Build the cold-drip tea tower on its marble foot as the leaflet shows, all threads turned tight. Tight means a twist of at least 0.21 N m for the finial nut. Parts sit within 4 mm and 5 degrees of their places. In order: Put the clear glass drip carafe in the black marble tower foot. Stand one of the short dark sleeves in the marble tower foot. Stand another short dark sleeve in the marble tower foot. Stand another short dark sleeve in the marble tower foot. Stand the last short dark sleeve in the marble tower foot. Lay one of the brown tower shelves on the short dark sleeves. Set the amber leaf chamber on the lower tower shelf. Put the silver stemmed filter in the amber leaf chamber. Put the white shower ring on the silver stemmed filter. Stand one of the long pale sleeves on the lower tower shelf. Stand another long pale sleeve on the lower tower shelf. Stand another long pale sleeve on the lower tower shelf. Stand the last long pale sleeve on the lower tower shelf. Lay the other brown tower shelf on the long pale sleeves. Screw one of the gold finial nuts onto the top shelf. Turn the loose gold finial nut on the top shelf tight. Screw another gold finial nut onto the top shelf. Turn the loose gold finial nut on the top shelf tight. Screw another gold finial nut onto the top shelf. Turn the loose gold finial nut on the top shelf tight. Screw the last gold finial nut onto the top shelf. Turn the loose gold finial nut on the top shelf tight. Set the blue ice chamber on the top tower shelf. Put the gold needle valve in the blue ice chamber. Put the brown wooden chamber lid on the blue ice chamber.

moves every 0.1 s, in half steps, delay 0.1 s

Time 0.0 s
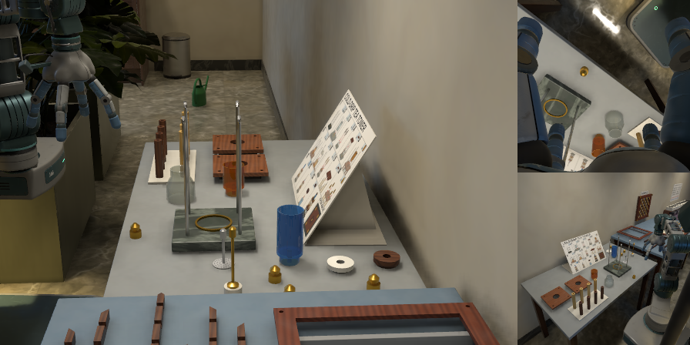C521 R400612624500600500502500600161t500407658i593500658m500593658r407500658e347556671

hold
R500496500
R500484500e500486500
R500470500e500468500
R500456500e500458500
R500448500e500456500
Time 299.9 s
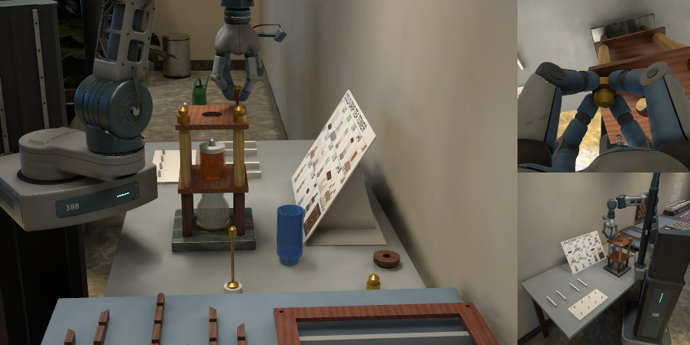C521 R490602650500600500420500440021t500481656i520500657m500520656r481500657e444527594

R500498500i482501491m499484492r519501490
Ri482501490m499484492r519501490
Ri482501490m499484492r519501490
R500500500i482501490m499484492r519501490
R500506500500502500500i482501491m499484492r519501490
R500510500500512500500i482501491m499484492r519501490
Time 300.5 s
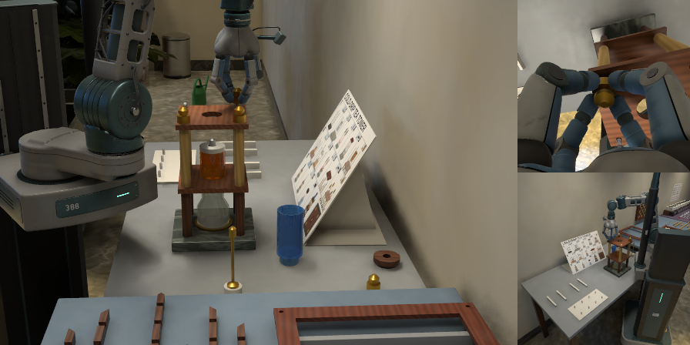C521 R490603650500600500420500441021t500481656i520500657m500520656r481500657e444527594

R500508500500550500500i482501491m499484492r519501490
R500502500500590500500i482501491m499484492r519501490
R500500500500610500500i482501491m499484492r519501490
R500500500500612500500i482501491m499484492r519501490
R498500501500612500500i482501491m499484492r519501490
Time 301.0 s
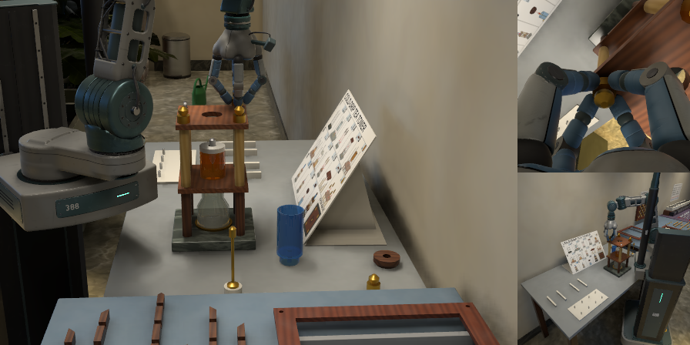C521 R490605650500600500400500503021t500481656i520500657m500520656r481500657e444527595

R498500501500612500500i482501491m499484492r519501490
R498500501498612501500i482501490m499484492r519501490
R498500501498612501500i482501490m499484492r519501490
R498500501500612500500i482501490m499484492r519501490
R498500501500612500500i482501491m499484492r519501490
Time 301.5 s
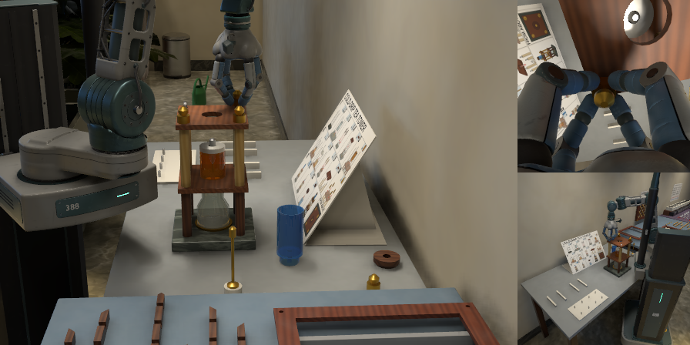C521 R490605650500600500452500588021t500480656i520500657m500520656r481500657e444527595

R499500503500612500500i482501491m499484492r519501490
R499500503500612500500i482501491m499484492r519501490
R499500503500612500500i482501491m499484492r519501490
R501500502500612500500i482501491m499484492r519501490
R501500502500612500500i482501491m499484492r519501490e503504498
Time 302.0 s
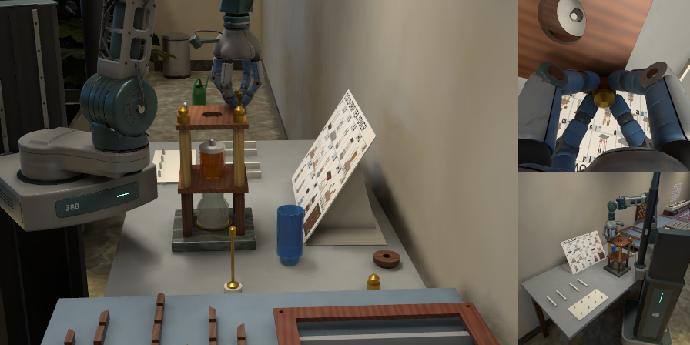C521 R489605649500600500551500586021t500480656i520500657m500520656r481500657e444526595

R501500502502614499500i482501491m499484493r519501490
R501500502502614499500i482501491m499484492r519501490
R501500502500612500500i482501490m498484492r519501490
R501500502500612500500i482501491m498484492r519501490
R501500502502612499500i482501491m498484492r519501490
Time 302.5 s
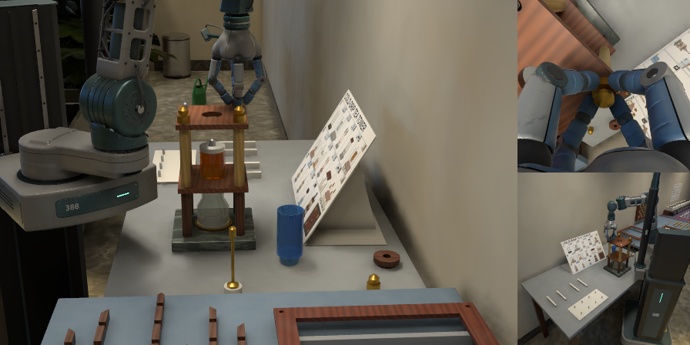C521 R489605650500600499600500500021t500480656i520500656m500520656r481500657e444527595

R501500502502612499500i482501491m498484492r519501490
R501500502500612500500i482501491m498484492r519501490
R501500502500612500500i482501491m498484492r519501490
R501500502500612500500i482501491m498484492r519501490
R501500502502612499500i482501491m498484492r519501490
